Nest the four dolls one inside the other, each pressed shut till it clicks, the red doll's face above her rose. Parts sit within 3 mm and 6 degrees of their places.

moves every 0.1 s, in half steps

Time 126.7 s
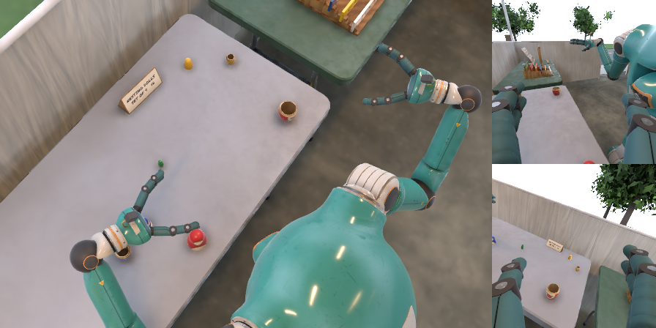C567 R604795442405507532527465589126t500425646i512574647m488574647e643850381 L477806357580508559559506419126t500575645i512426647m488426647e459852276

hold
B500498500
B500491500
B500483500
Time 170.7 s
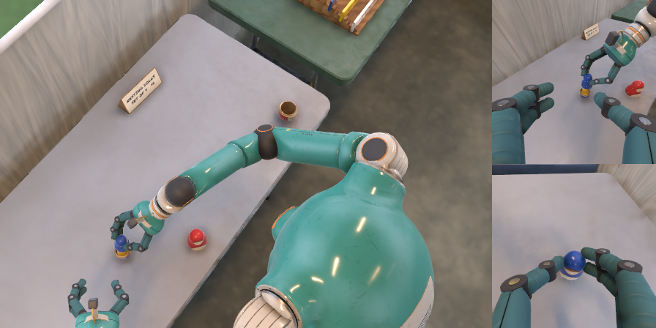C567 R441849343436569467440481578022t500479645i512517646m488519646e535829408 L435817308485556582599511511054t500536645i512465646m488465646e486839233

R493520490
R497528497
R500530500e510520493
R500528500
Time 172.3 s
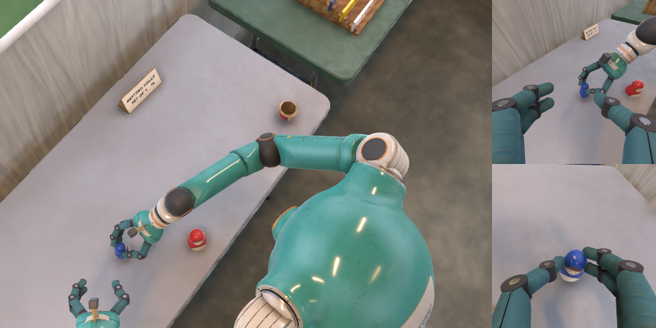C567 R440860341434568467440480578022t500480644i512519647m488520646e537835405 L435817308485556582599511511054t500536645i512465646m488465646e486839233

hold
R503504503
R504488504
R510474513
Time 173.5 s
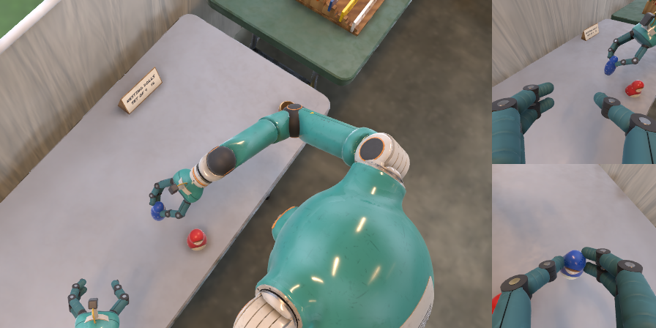C567 R467848368433568471445480581022t500479645i512518647m488519646e556836430 L435817308485556582599511510054t500536645i512465646m488465646e486839233

R571490573
R572492572499504499500e584500549
R572492572500504500500e588498545
R571492570500504500500e592490543
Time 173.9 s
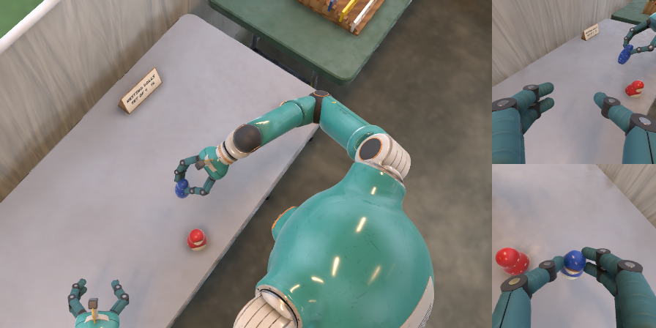C567 R482846384432568473447480583022t500479645i512518647m488519646e574836441 L435817308485556582599511510054t500536645i512465646m488465646e486839233

R572494572500504500500
R571494570
R571496570500504500500
R571496573
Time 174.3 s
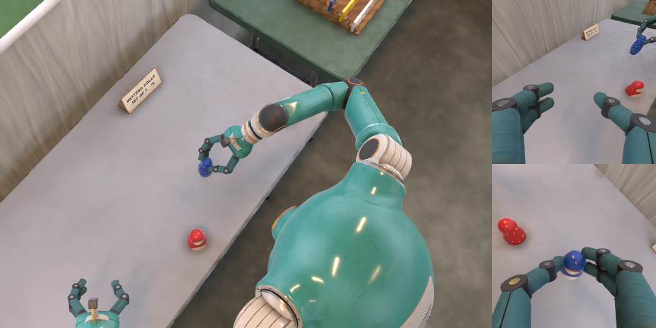C567 R496844398431568474450480584022t500479645i512518647m488519646e597831449 L435817308485556582599511510054t500536645i512465646m488465646e486839233

R572496572501504499500
R572496572
R571498570500502500500e612446498
R570498572500504500500
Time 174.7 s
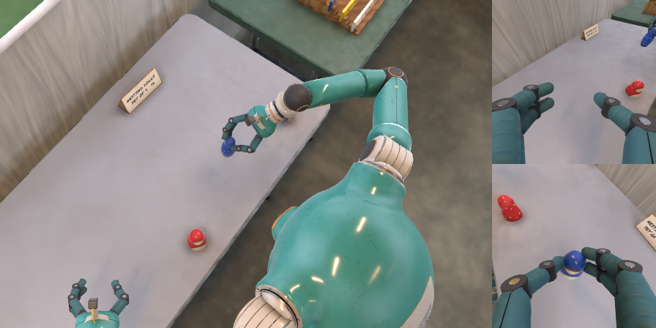C567 R514843416430568476452480586022t500479645i512518647m488519646e622819452 L435817308485556582599511510054t500536645i512465646m488465646e486839233

R570498572
R570498572500504500500
R571500570500504500500e586446467
R571502570500504500500e578476459
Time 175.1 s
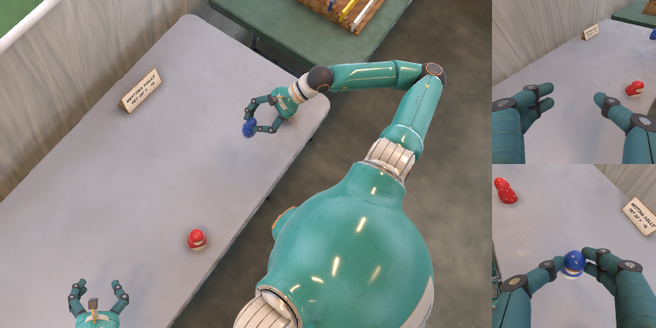C567 R529843433429568479455480587022t500479645i512518647m488519646e643805446 L435817308485556582599511510054t500536645i512465646m488465646e486839233

R571502573e566500456
R571502573501504499500
R568504570501504499500
R554504556500504500500
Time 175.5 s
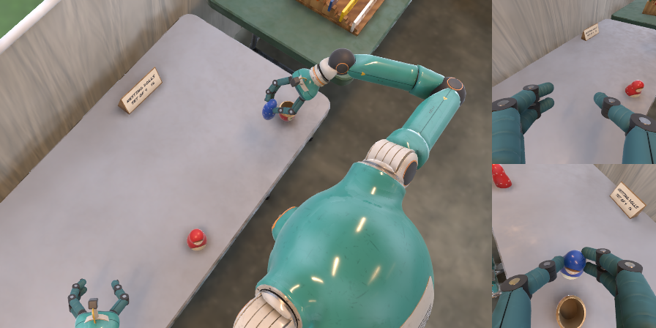C567 R544843448429567481458480588022t500479645i512518647m488519646e656807437 L435817308485556582599511510054t500536645i512465646m488465646e486839233

R538506538
R520504520
hold
hold
hold
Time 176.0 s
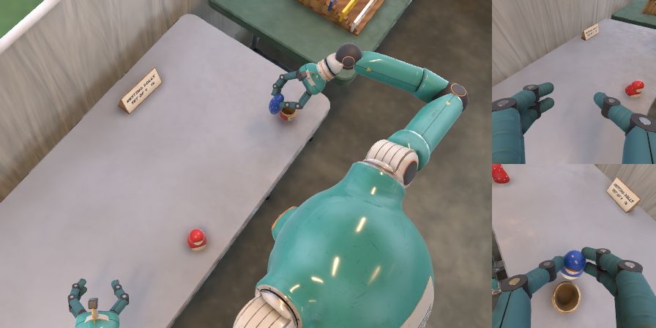C567 R548844452428567481458480589022t500479645i512518647m488519646e658810434 L435817308485556582599511511054t500536645i512465646m488465646e486839233

hold
R516502507500502494500
R530502513501502490500
R535502515500502489500
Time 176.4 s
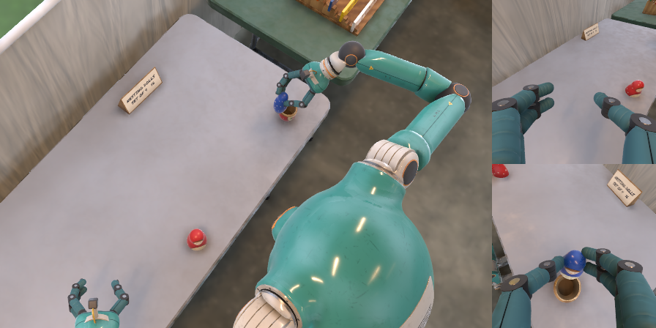C567 R552844453431571482458482589022t500479645i512518647m488519646e659809433 L435817308485556582599511510054t500536645i512465646m488465646e486839233

R534504514499502490500
R528508511500502494500
R520512508
R511516506
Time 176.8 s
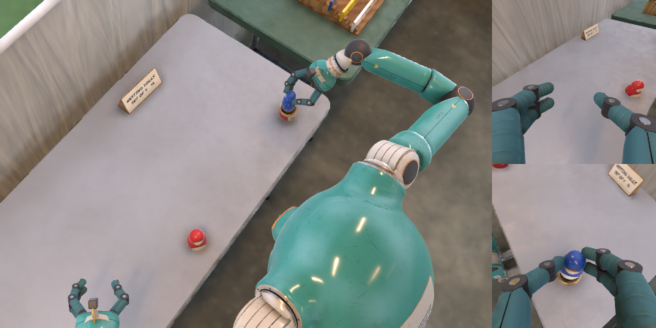C567 R557846455434573483459483589022t500479645i512518647m488519646e662808431 L435817308485556582599511510054t500536645i512465646m488465646e486839233

R506518503
R501530501
R500540500
R500544500
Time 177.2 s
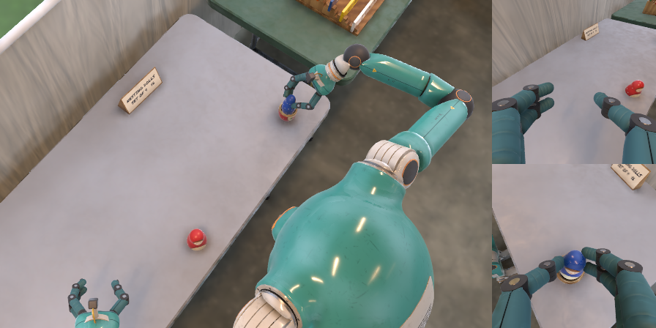C567 R558853456434573483458483589022t500479645i512518647m488519646e662811430 L435817308485556582599511511054t500536645i512465646m488465646e486839233

R500542500
R500532500
R500516500
hold
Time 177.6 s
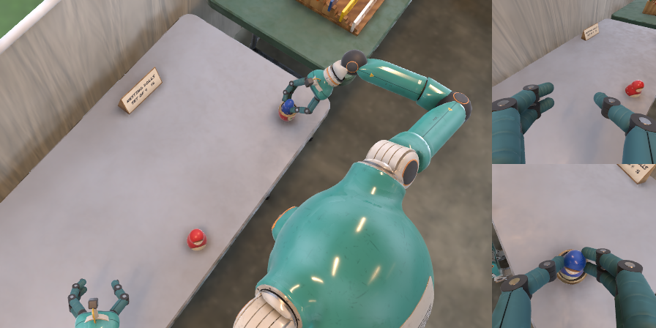C567 R558859456434573483459483589022t500479645i512518647m488519646e661814429 L435817308485556582599511511054t500536645i512465646m488465646e486839233

R500502500
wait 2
R500504500t500506498i500494498m500495499 L513506513499510501500
Rt500501500i500499500m500499500 L528514525496520501500
Rt500498500i500501500m500501500 L543522539494530503500
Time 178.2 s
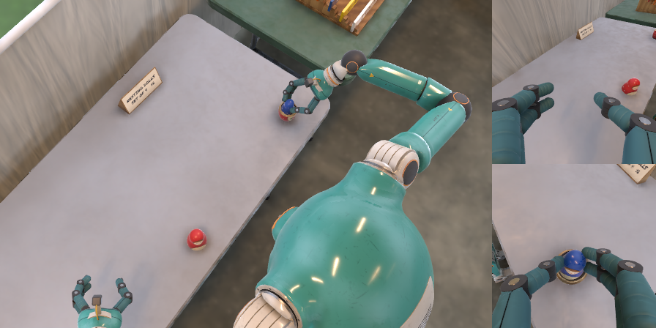C567 R558859456434573483459483589023t500479645i512519647m488520647e661814429 L438818310491557582599512503054t500536645i512465646m488465646e485840233

R500502500t500497500i500503500m500503500 L553530546494538503500
R500496500t500496500i500504500m500504500 L555538549494542503500e487510524
R500488500t500492500i500510500m500508500 L554540548494542503500e485510527
R501478501t500487500i500515500m500514500 L553542546494542503500e483508526
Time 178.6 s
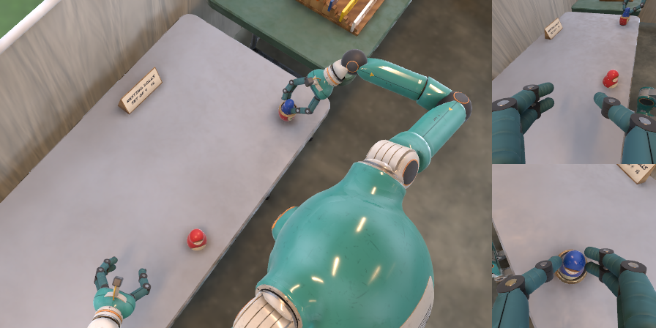C567 R558858456434573483459483589030t500475645i512522647m488523647e662813429 L449825319511560579596513477054t500536645i512465646m488465646e482841238

R503468500 L553544546494542503500e482508527
R506452503 L550544546493540504500e482508530
R509440508499502499500 L550546546494540506500
R516444524497516503500 L550548546496542504500
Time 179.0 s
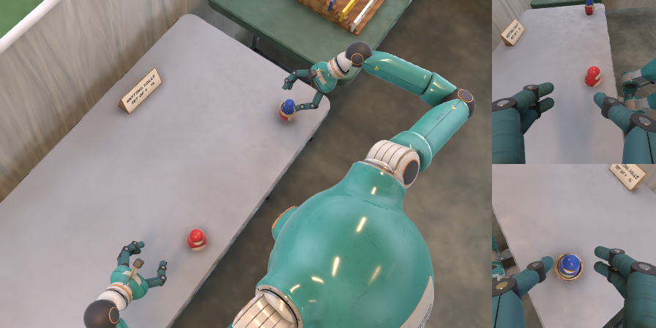C567 R559848457434573483459483590055t500463645i512536647m488536647e662809430 L462836331535564568582514444054t500536645i512465646m488465646e478843244

R527454538497532506500 L550550546496542504500
R537464551496540507500e528496469 L550550546496540507500
R541472558496542507500e524500470 L548550545496540507500
R546478562497542508500e524504467 L548550545497542506500e473498538
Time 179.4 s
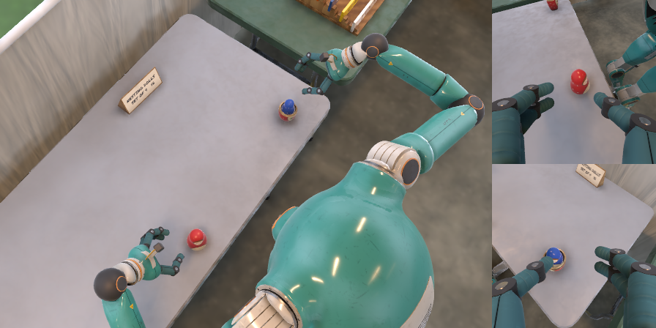C567 R567840468429570500486485598056t500463645i512536647m488536647e668809424 L474847340552568552560515421054t500536645i512465646m488465646e474846254

R544482563497544508500 L547548544499540507500e473492535
R546484562497544508500 L537540534499530504500
R546486565499544510500 L526528523500520503500
R546488565499542510500 L514514511500510503500
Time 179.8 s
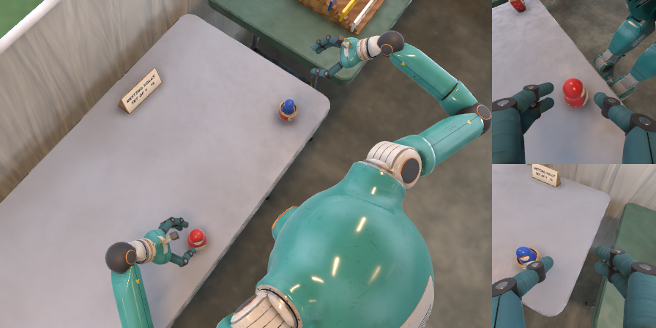C567 R576836482428565523519487597056t500463645i512536647m488536647e671809418 L482856348560570538539516409054t500536645i512465646m488465646e470846262

R544490561500540508500
R534494548501534507500 L500500500500500500500
R523498534501524504500
R511500517501512501500
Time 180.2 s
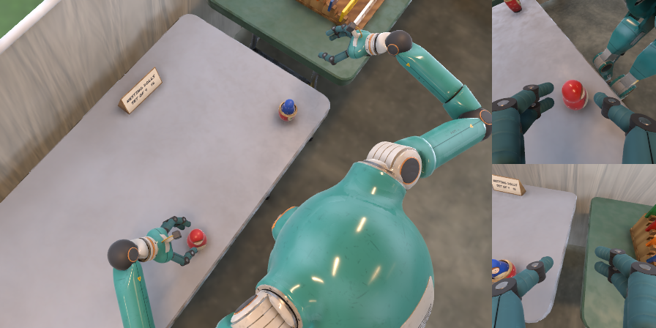C567 R584835493433562540543489589056t500463645i512536647m488536647e673810416 L483857348560571537537516409054t500536645i512465646m488465646e470846262

R503500506
hold
hold
hold
L507518507
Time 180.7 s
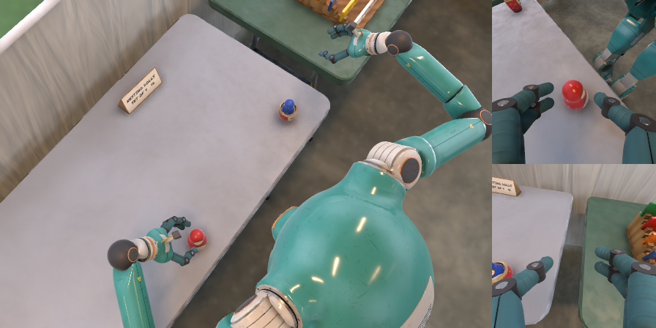C567 R585835494433562542545489589056t500463645i512536647m488536647e673810416 L483857348560571537537516409054t500536645i512465646m488465646e470846262

L516536515
L518540515
L518536513
L513528510
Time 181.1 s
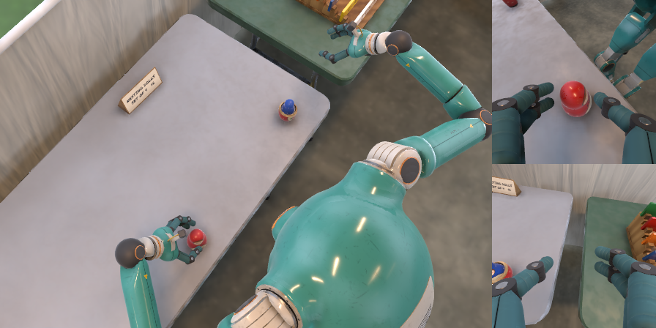C567 R585835494433562542545489589056t500463645i512536647m488536647e673810416 L486865351561571537537516409054t500536645i512465646m488465646e473849263

L509518506
L503508503
hold
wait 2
Lt500495500i500505500m500505500
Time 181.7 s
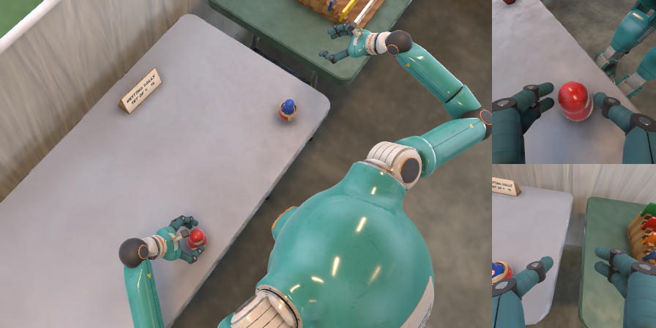C567 R585835494433562542545489589056t500463645i512536647m488536647e673810416 L487867352560571537537516409053t500536645i512465646m488465646e474850263

hold
Lt500495500i500505500m500505500
Lt500495500i500505500m500505500
Lt500495500i500505500m500505500
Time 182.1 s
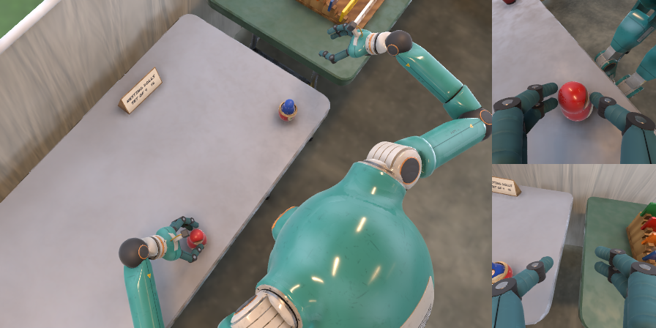C567 R585835494433562542545489589056t500463645i512536647m488536647e673810416 L487867352560571537537516409041t500529645i512471647m488471647e474850263

Lt500495500i500505500m500505500
Lt500495500i500505500m500505500
Lt500499500i500501500m500501500
Lt500491497i500506498m500506498
Lt500483494i500512496m500512496
Lt500478492i500517495m500517495
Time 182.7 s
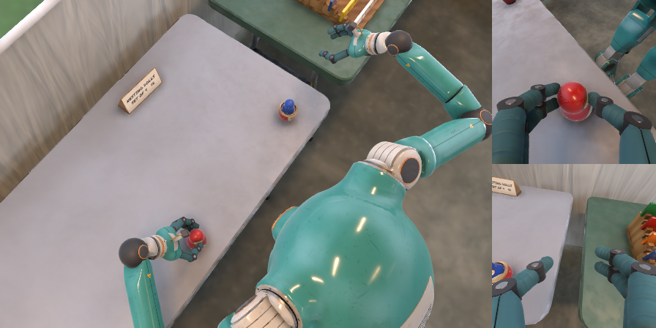C567 R585835494433562542545489589056t500463645i512536647m488536647e673810416 L487867352560571537537516409035t500526645i512474646m488474646e474850263

hold
Lm500517495
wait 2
E491501
E468504
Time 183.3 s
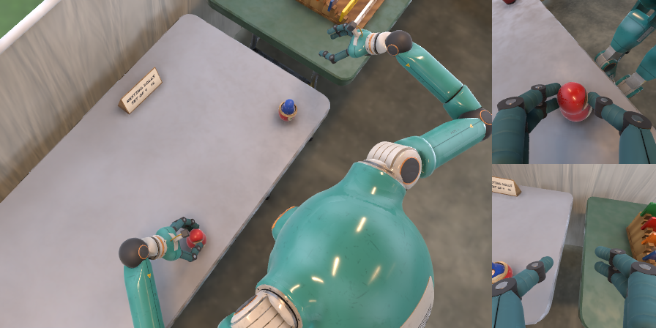C567 R585835494433562542545489589056t500463645i512536647m488536647e673810416 L487867352560571537537516409033t500525645i512475646m488474646e474850263

E439507
E418510
E417510
E438508
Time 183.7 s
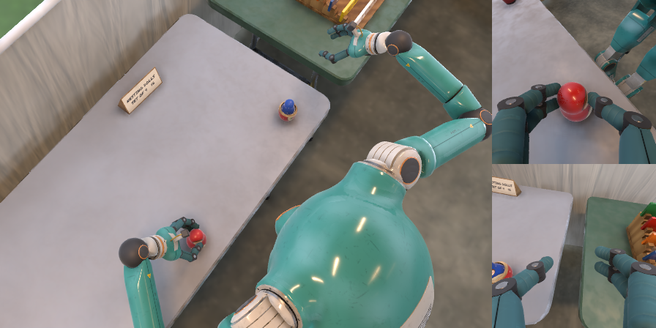C567 R585835494433562542545489589056t500463645i512536647m488536647e673810416 L487867352560571537537516409033t500525645i512475646m488474646e474850263

hold
hold
hold
hold
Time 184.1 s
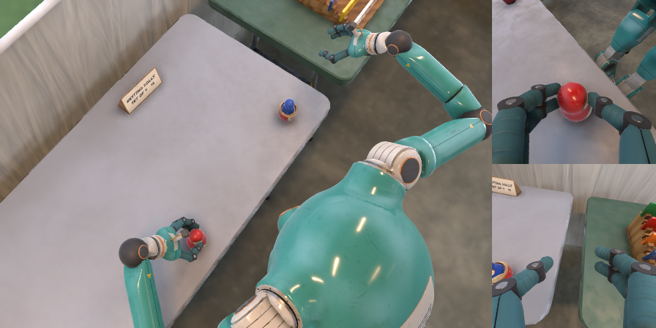C567 R585835494433562542545489589056t500463645i512536647m488536647e673810416 L487867352560571537537516409033t500525645i512475646m488474646e474850263

hold
hold
L503478503500498500500
L509454510500496500500
L521438529500492500500
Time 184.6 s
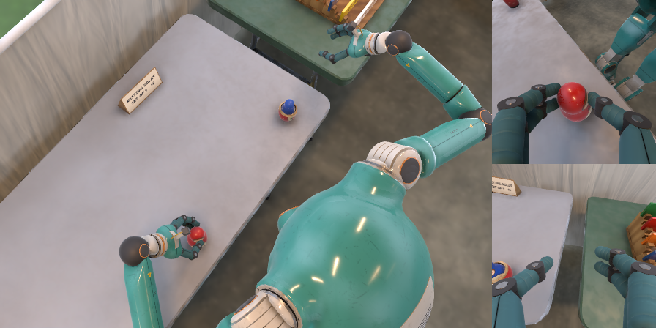C567 R585834494433562542545489589056t500463645i512536647m488536647e673810416 L488862353560571538538516409033t500525645i512475646m488474646e472849265

L533434549500486500500
L542440563500484500500e485502569
L548450571501484498500e489506579
L550460577501484498500e492502584
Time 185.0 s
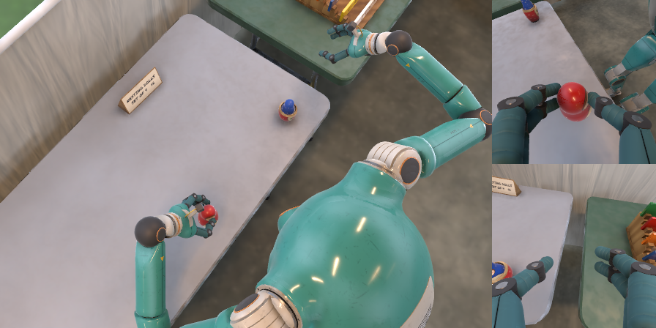C567 R585835494433562542545488589056t500463645i512536647m488536647e673810416 L497849366555571544548516414033t500525645i512475646m488474646e469849278

L552466577500484500500e497500587
L553470580500484500500e505498589
L554476582500484500500e510496592
L553480582500484500500e516496589
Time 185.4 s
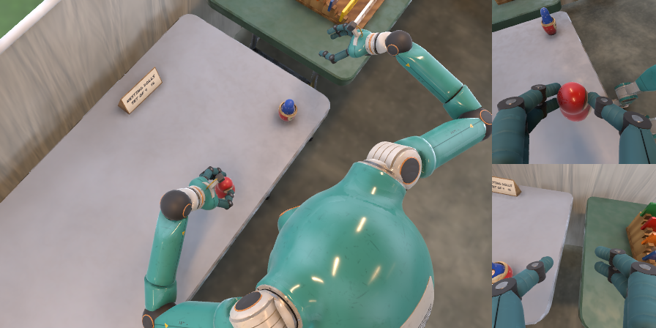C567 R585834494433562542545488589056t500463645i512536647m488536647e673810416 L508843384549571550558516420033t500525645i512475646m488474646e469848298

L553482582500484500500e521494587
L554484582501484498500e525492586
L554488582501484498500e531490582
L556490583500484500500e536486580
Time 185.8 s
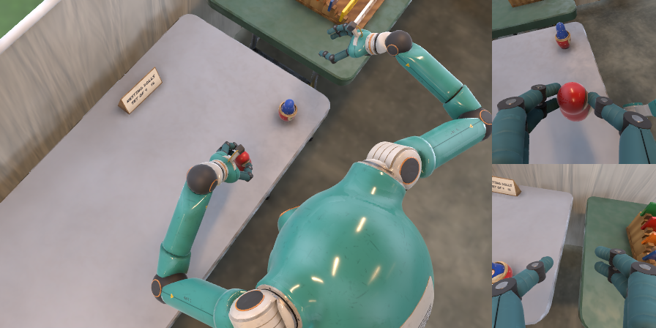C567 R585835494434562542545488589056t500463645i512536647m488536647e673810416 L520840402544571555567515427033t500525645i512475646m488474646e474847317

L556490585502484501500e539482577
L554494582500484500500e543482572
L554496582500484500500e546482571
L554496584500484500500e549478568
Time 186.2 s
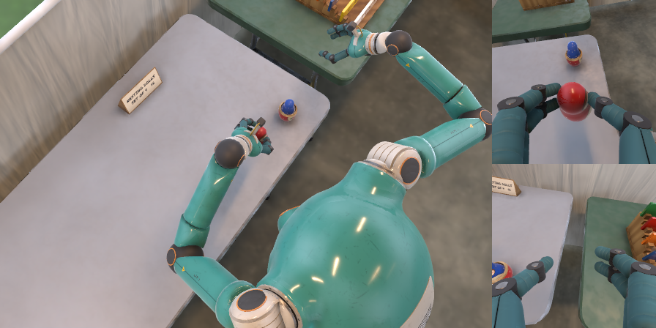C567 R585835494433562542545488589056t500463645i512536647m488536647e673810416 L532838421537572559575515436033t500525645i512475646m488474646e484842334

L551500581500484500500e550478560
L542500565502488501500e543480544
L529504543502492501500
L513502522
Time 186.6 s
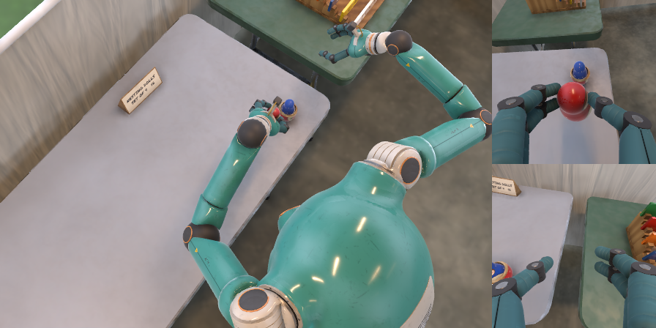C567 R585835494433562542545489589056t500463645i512536647m488536647e673810416 L541838435531572563581515443033t500525645i512475646m488474646e493838344

L502502505500498500500
hold
hold
L517504523
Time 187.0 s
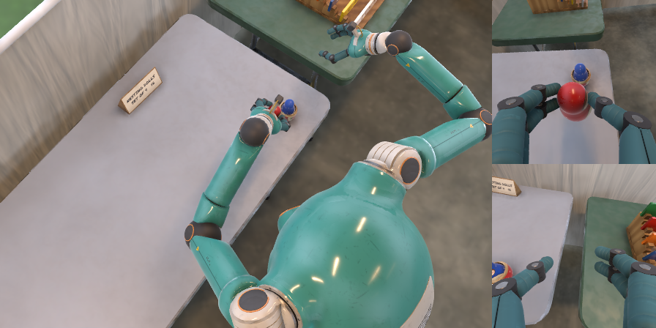C567 R585835494433562542545489589056t500463645i512536647m488536647e673810416 L541839436530572563581515444033t500525645i512475646m488474646e493837345

L534506545
L542508554500502500500
L540508552
L540508552500502500500e523460536
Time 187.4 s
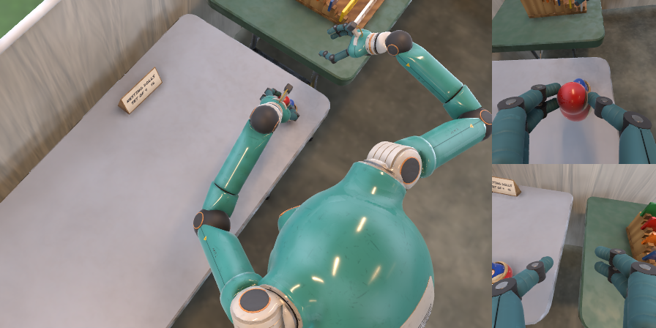C567 R585835494433562542545489589056t500463645i512536647m488536647e673810416 L549840446531572562581515443033t500525645i512475646m488474646e500832352

L539508549e514452535
L527508536e510464525
L516512521e506482513
L507528509
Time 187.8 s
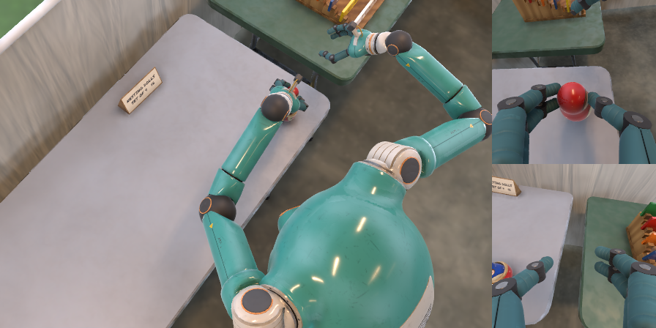C567 R585835494433562542545489589056t500463645i512536647m488536647e673810416 L555842454531572562580515442033t500525645i512475646m488474646e502824357

L503540503
L500548500
L500546500
L500534500
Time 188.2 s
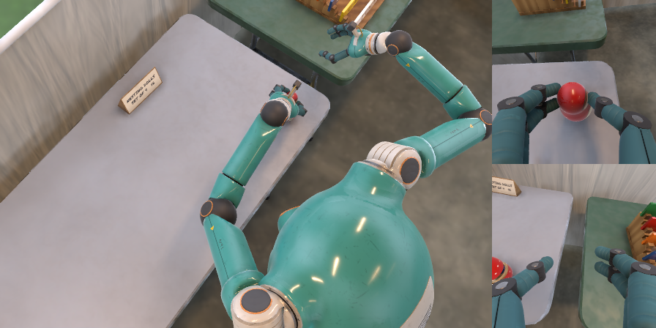C567 R585835494433562542545489589056t500463645i512536647m488536647e673810416 L556852455531572562580516442033t500525645i512475646m488474646e503828355

L500520500
L500510500
L498510499
L498514499
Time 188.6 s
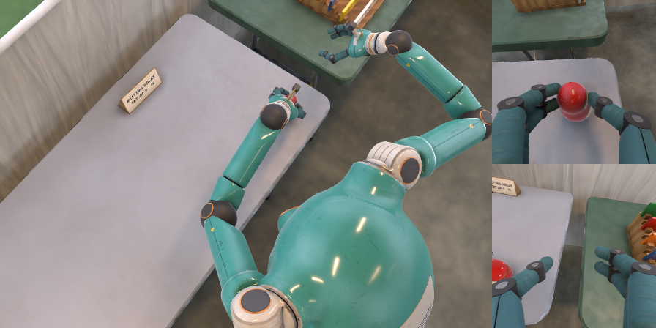C567 R585834494433562542545488589056t500463645i512536647m488536647e673810416 L556855455531572563580516442033t500525645i512475646m488474646e503829355

L500516500
L497520501
L497524501497500501500
L498528499
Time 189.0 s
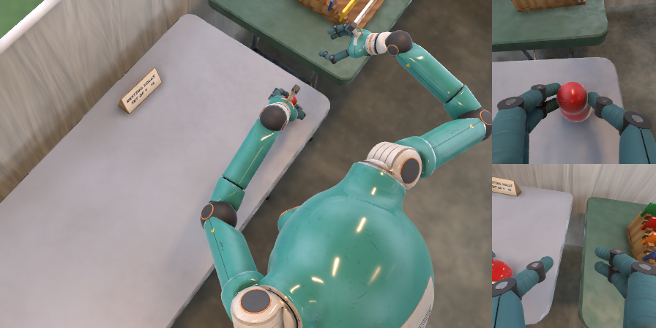C567 R585834494433562542545488589056t500463645i512536647m488536647e673810416 L556856455531571563580516442033t500525645i512475646m488474646e503830354

L498526499
L496526500
L496526500
hold
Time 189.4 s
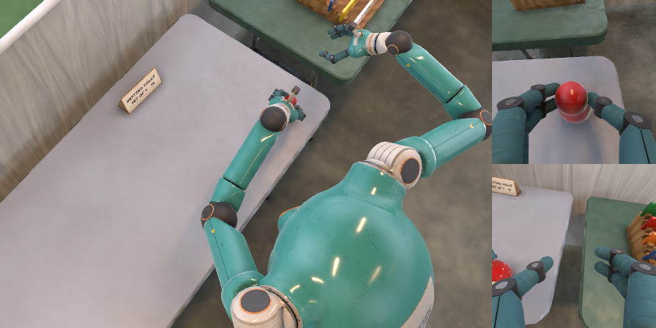C567 R585835494433562542545488589056t500463645i512536647m488536647e673810416 L556858455532571563580516442033t500524644i512474646m488473646e503831354

hold
L496508500
L496496500
L497486501e503496503
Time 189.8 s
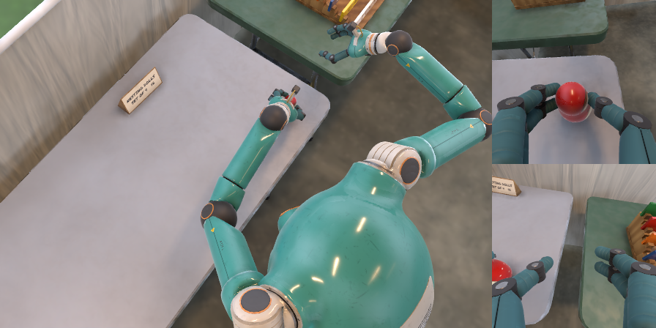C567 R585835494433562542545489589056t500463645i512536647m488536647e673810416 L556857455531572562580516442033t500525645i512475646m488474646e503830354

L498478499
L501482498
hold
hold
hold
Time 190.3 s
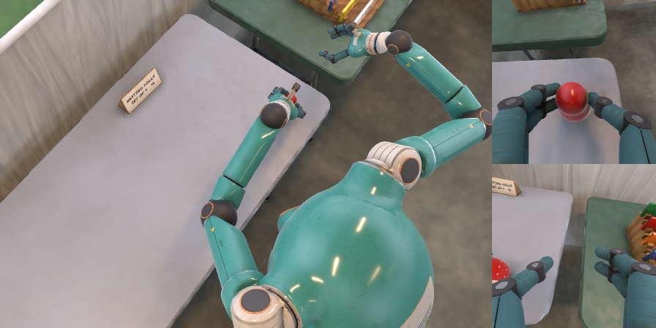C567 R585834494433562542545489589056t500463645i512536647m488536647e673810416 L556854455531572562580516442033t500525645i512475646m488474646e503829355

L500508500
L500516500
L500516500
L500512500
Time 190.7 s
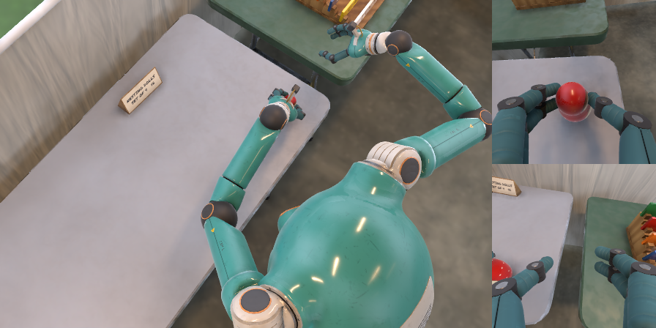C567 R585834494433562542545489589056t500463645i512536647m488536647e673810416 L556857455531572562580516442033t500525645i512475646m488474646e503830354

hold
hold
L500504500t500484495i500512497m500513497
Lt500495498i500504499m500505499
Lt500501500i500499500m500499500
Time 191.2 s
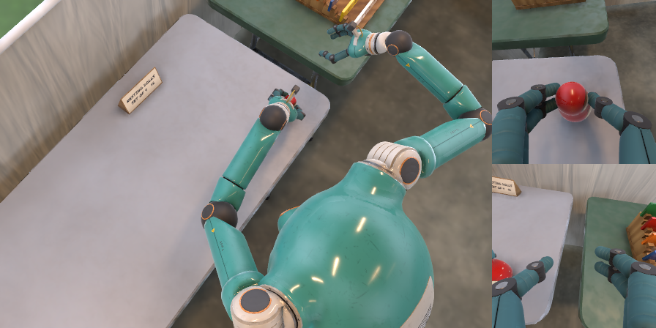C567 R585834494433562542545489589056t500463645i512536647m488536647e673810416 L556857455531572562580516442034t500525645i512474647m488473646e503830354

L500500500t500502500i500498500m500498500
L500496500t500503500i500497500m500497500
L500490500t500504500i500496500m500496500
L499478497t500513500i500489500m500489500
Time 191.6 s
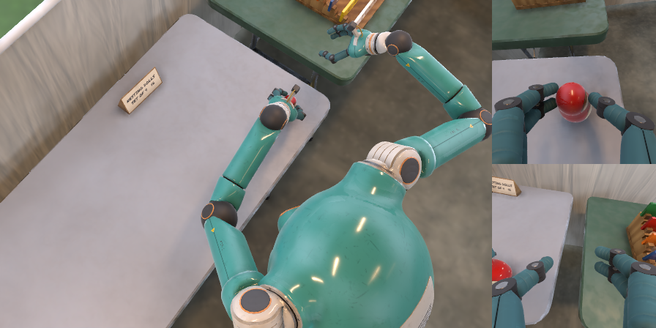C567 R585835494433562542545489589056t500463645i512536647m488536647e673810416 L556856455531572562580516442041t500529645i512471647m488470646e503830355

L498468495t500518501i500484500m500484500
L497456492m500487500
L492444488500498500500e490486505
L482436474
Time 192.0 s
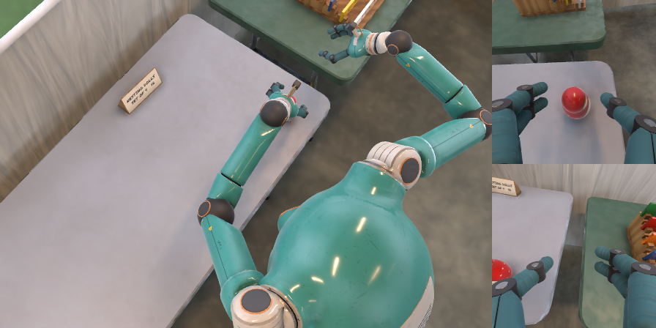C567 R585834494433562542545489589056t500463645i512536647m488536647e673810416 L555847453530572562580516443073t500546646i512456647m488455647e501827355

L471436459500496500500
L462442447500496500500
L459452440500496500500
L456460436e457510471
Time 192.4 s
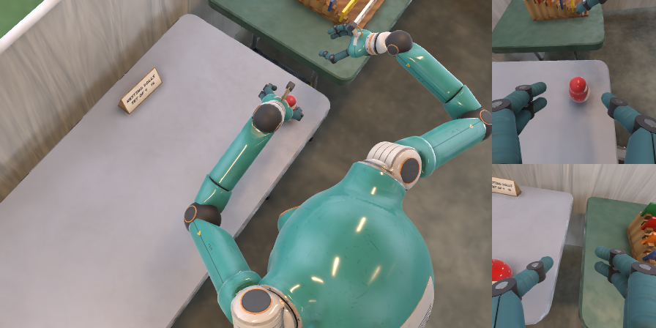C567 R585835494433562542545489589056t500463645i512536647m488536647e673810416 L547834443529572564582516445074t500546646i512455647m488455647e491826352

L454466436500498500500e460512470
L462478447498498499500
L474488462497498501500
L487494482
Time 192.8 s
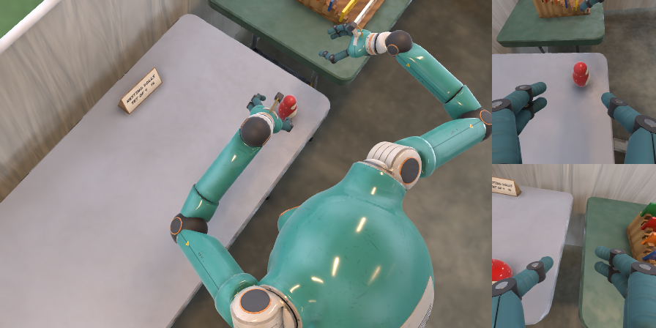C567 R585834494433562542545489589056t500463645i512536647m488536647e673810416 L539829431527572564583516447074t500546646i512455647m488455647e484828346

L498498495
hold
hold
hold
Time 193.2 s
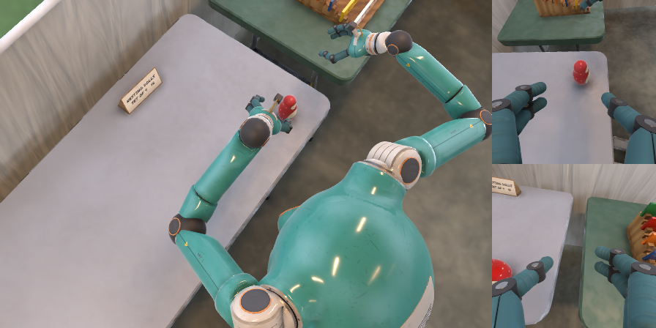C567 R585835494433562542545489589056t500463645i512536647m488536647e673810416 L539828430527572564583516447074t500546646i512455647m488455647e483828346

hold
hold
hold
hold
